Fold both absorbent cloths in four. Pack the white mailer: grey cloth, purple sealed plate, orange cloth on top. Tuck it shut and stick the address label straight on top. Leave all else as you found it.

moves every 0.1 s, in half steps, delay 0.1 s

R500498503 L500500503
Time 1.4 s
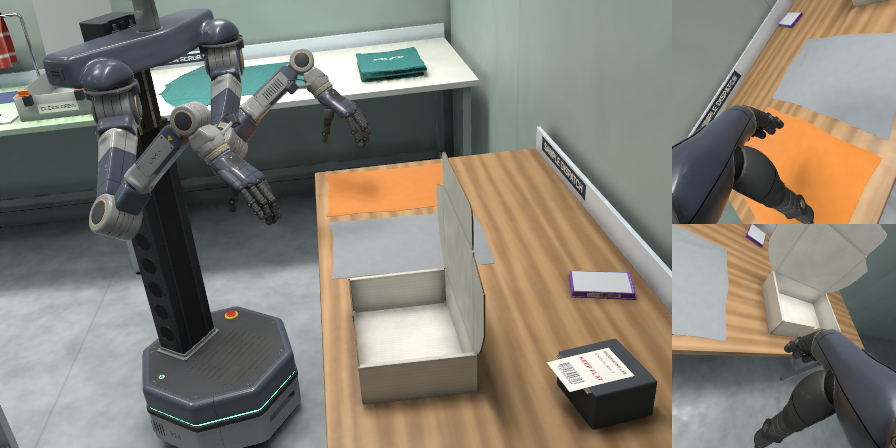C528 R437662583500600500586500449096t515488623i521606624m504606625r487607622l472604602e357663595 L487667689500600500414500551096t515512623i521394624m504394625r487393622l472396602e408658682

L500498503
L503494506497498497500
L511486509494494494500e511504503
L518476513494492492500e521508507
L523466517492488489500e527512510
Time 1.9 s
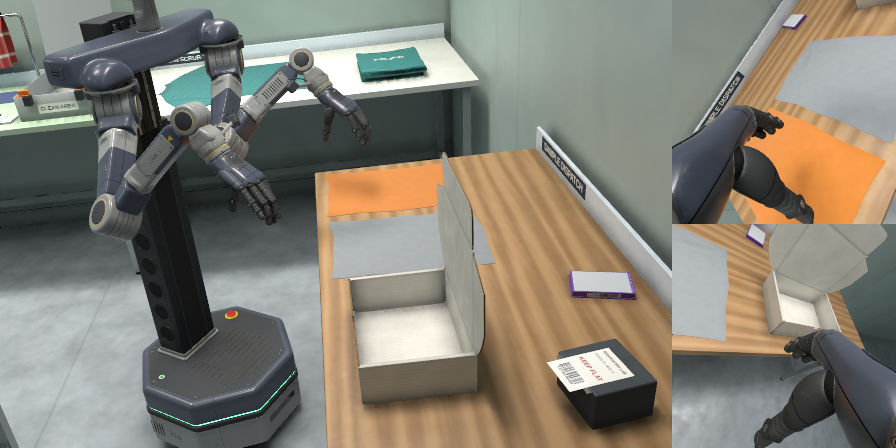C528 R437662583500600500586500449096t515488623i521606624m504606625r487607622l472604602e357663595 L489665690503600498413503549096t515512623i521394624m504394625r487393622l472396602e411659682

L528458520487486484500e533514513
L531448523484484482500e538516516
L531440526482484479500e542518520
L531434528480484475500e547520527
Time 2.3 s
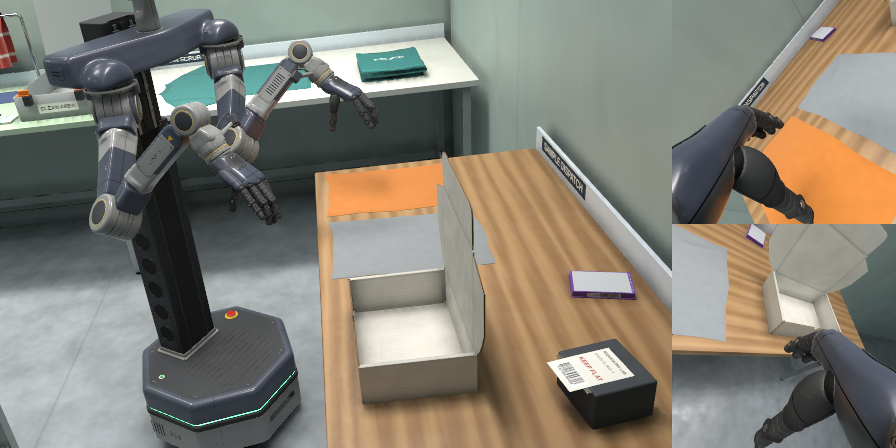C528 R437662583500600500586500449096t515488623i521606624m504606625r487607622l472604602e357663595 L496655694516598489409518538096t515512623i521394624m504394625r487393622l472396602e419662686

L528428528479484473500e549524533
L523424528479484473500e552524538
L517422525477488472500e554524545
L508426517476492473500e554524551
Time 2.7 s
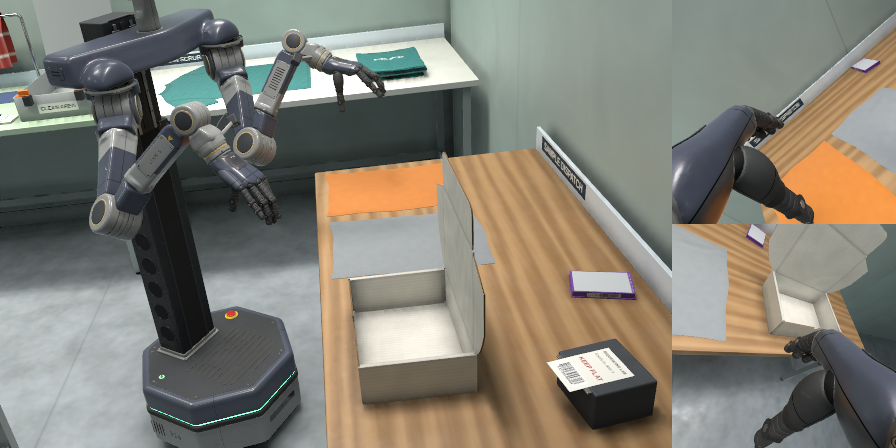C528 R437662584500600500586500449096t515488623i521606624m504606625r487607622l472604602e357663595 L502641698534592479411539525096t515512623i521394624m504394625r487393622l472396602e428666691

L501432507475498480500e555522555
L500442494473504487500e555518558
L497454486473508493500e552516561
L493468479475510500500e549514567
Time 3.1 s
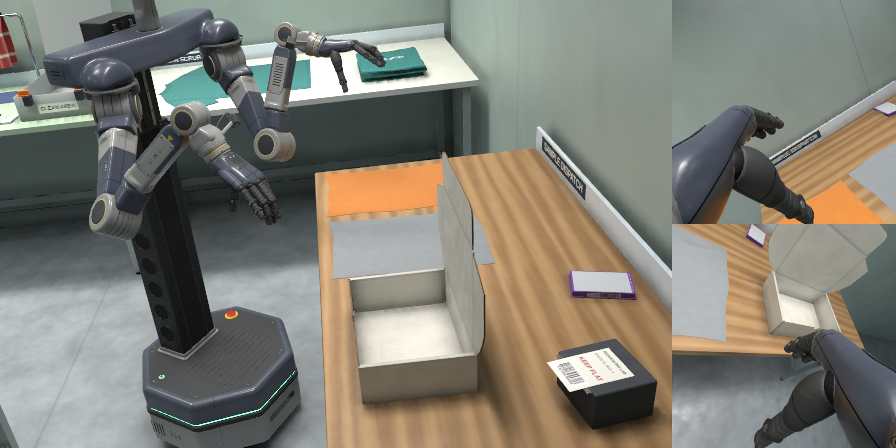C528 R437662584500600500586500449096t515488623i521606624m504606625r487607622l472604602e357663595 L504624698548579462418556513096t515512623i521394624m504394625r487393622l472396602e443671706

L489478477476512507500e547512572
L486488477479514513500e544508575
L480492477480516514500e541504578
L472488474486516511500e541496578
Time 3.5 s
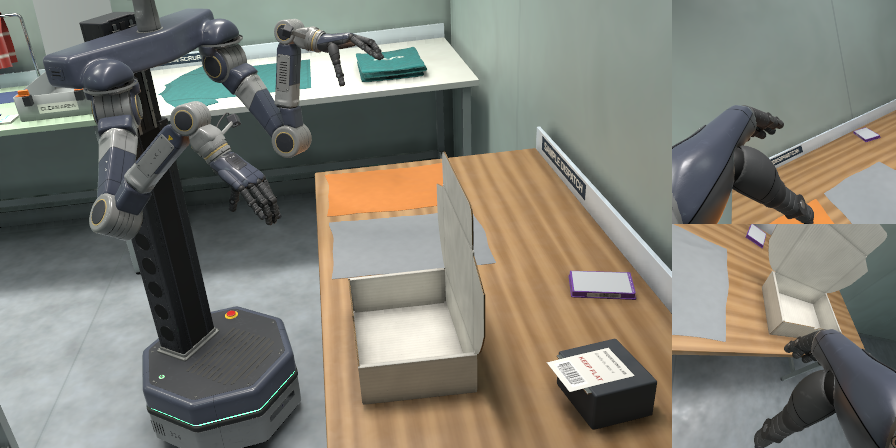C528 R437662584500600500586500449096t515488623i521606624m504606625r487607622l472604602e357663595 L501620692539574445416553511096t515512623i521394624m504394625r487393622l472396602e453673722

L466484474493516507500e544484578
L462488476499516507500e544478578
L462504479504516510500e538474581
L463520483508514514500e531474582
